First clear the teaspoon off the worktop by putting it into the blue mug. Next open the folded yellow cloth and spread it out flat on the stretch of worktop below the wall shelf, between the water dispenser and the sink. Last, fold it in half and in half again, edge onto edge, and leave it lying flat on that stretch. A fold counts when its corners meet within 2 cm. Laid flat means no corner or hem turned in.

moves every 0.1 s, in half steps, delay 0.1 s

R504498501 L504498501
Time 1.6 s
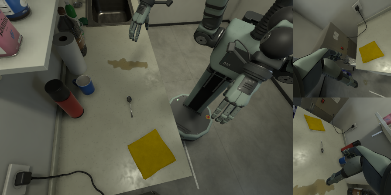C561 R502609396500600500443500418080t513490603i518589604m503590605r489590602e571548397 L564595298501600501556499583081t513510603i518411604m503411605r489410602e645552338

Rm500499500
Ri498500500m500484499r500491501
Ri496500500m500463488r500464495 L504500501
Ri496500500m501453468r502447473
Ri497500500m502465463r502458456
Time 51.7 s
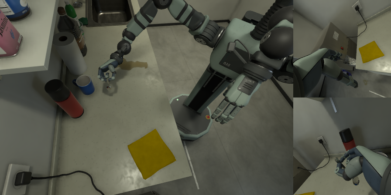C561 R462637347513531406401500487000t515528591i516544591m505537557r492535551e525580419 L564595298501600501556499583081t513510603i518411604m503411605r489410602e645552338

R439478528500506502500
R437484529500506502500
R435488529500506500500
R437490527500506500500
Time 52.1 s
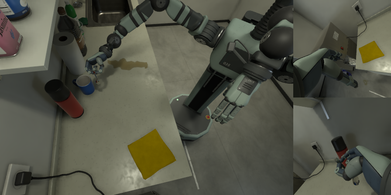C561 R447633354509531405400500491000t515528591i516544591m505537557r492535551e523584421 L564595298501600501556499583081t513510603i518411604m503411605r489410602e645552338

R437492527500506500500
R437492527500506500500
R437492527500506500500
R447494524
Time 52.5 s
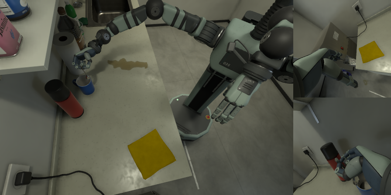C561 R433632360505531405400500495000t515528591i516544591m505537557r492535551e519594422 L564595298501600501556499583081t513510603i518411604m503411605r489410602e645552338

R460494519500504502500
R480494514
hold
hold
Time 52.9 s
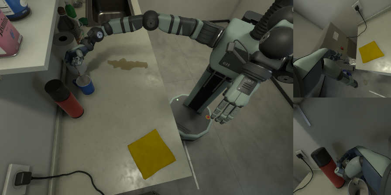C561 R424632364503531405400500497000t515528591i516544591m505537557r492535551e516608421 L563596298501600501556499583081t513510603i518411604m503411605r489410602e645552338

hold
hold
hold
R508498500
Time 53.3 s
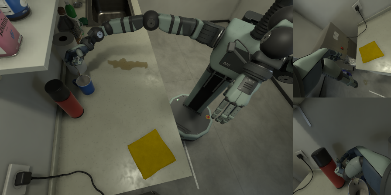C561 R425631363503531405400500497000t515528591i516544591m505537557r492535551e516608421 L564595298501600501556499583081t513510603i518411604m503411605r489410602e645552338

R510496501
hold
hold
hold
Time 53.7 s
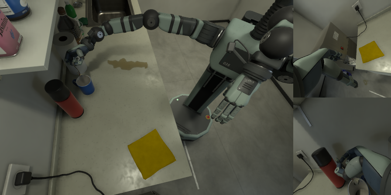C561 R425631363503531405400500497000t515528591i516544591m505537557r492535551e516607421 L564595298501600501556499583081t513510603i518411604m503411605r489410602e645552338

hold
R506518500
R506538500
R506552500
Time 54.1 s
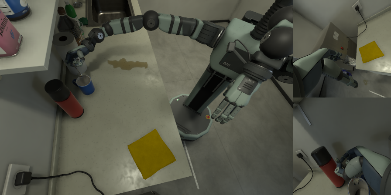C561 R425634363503531405400500497000t515528591i516544591m505537557r492535551e516608421 L564595298501600501556499583081t513510603i518411604m503411605r489410602e645552338

R506556500498500500500
R506558500
R508558502
R508554500
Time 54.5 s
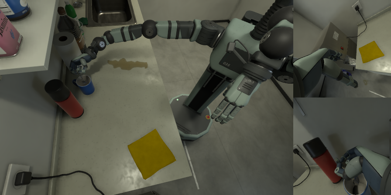C561 R425647363503531405400500497000t515528591i516544591m505537557r492535551e515619419 L564595298501600501556499583081t513510603i518411604m503411605r489410602e645552338

R508544502
R508534502
R508524500
R508520500
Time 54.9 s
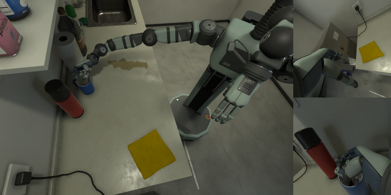C561 R425656363503531405400500497000t515528591i516544591m505537557r492535551e516631418 L564595298501600501556499583081t513510603i518411604m503411605r489410602e645552338

R508518500
R506510500
Rt500503498i500499500
Rt500501500
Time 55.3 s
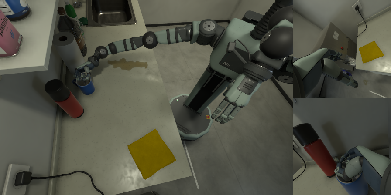C561 R425659363503531405400500497000t516528591i516544591m505537557r492535551e517634417 L564595298501600501556499583081t513510603i518411604m503411605r489410602e645552338

Rt500499500i500501500
hold
Rt499496500i499507500m500500502r500499502
Rt499494500i499510500m500500504r500499503
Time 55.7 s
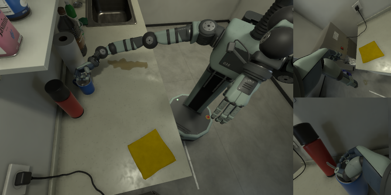C561 R425660363503531405400500497001t515527591i516545591m505537557r492535551e517634417 L564595298501600501556499583081t513510603i518411604m503411605r489410602e645552338

Rt498491500i498512500m500500504r500499504
Rt499493500i499509500m500500503
R508496500t500497500i499505500
Rm500500501
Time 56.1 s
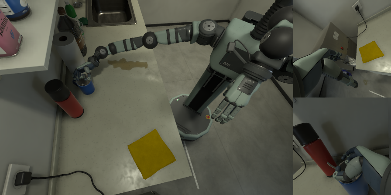C561 R425660363503531405400500497015t514519590i515558591m505537561r492533555e517634417 L564595298501600501556499583081t513510603i518411604m503411605r489410602e645552338

Rt500501500
hold
hold
hold
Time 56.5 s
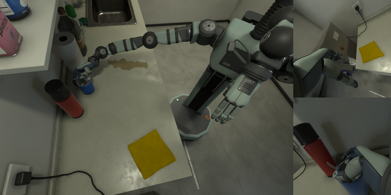C561 R425660363503531405400500497015t514520591i514559591m505537562r492534555e517634417 L564595298501600501556499583081t513510603i518411604m503411605r489410602e645552338

hold
R508494502
hold
R508496502
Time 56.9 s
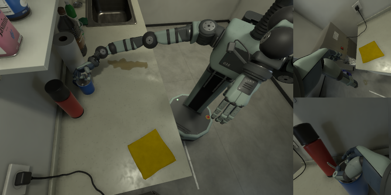C561 R425660363503531405400500497015t514520590i514559591m505537562r492534555e517634417 L564595298501600501556499583081t513510603i518411604m503411605r489410602e645552338

hold
hold
R507466506e495460521
R507438512 L504500501
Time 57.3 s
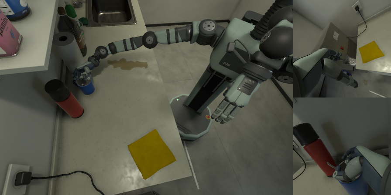C561 R425659363503531405400500497015t514520590i514559591m505537562r492534555e517634417 L564595298501600501556499583081t513510603i518411604m503411605r489410602e645552338

R514428518501498502500 L504508501
R524434512 L504516499
R537446501504490509500 L503524495500504500500
R551464486506478516500 L502526492500506500500
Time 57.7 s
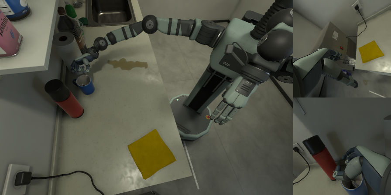C561 R427648366504531405400499496015t514520590i514559591m505537562r492534555e516616425 L564597298501600500556499583081t513510603i518411604m503411605r489410602e646552337

R563478473507472520500 L500528494500506500500
R570486466509472523500 L498532493500506502500
R575488465509470523500 L500536494500506502500
R575486465509470523500 L501536494500506502500
